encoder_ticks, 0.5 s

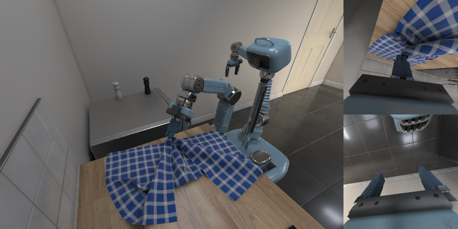R joints -12 12 16 64 -23 113 21, 424 -202 931, 0 0 -100, 0 100 0, 94. L joints 68 -25 -29 72 -18 70 14, -129 628 993, -27 60 -75, -90 -44 -3, 2. Torso joints 239. Camera -575 806 1405, 77 -33 -55, -41 -91 -4
1915,2180,2235,2772,1789,3338,2282,94,2825,1760,1714,2864,1838,2841,2208,2,239

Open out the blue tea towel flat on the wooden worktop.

1915,2180,2235,2772,1789,3338,2282,94,2835,1735,1751,2954,1836,2814,2242,42,239
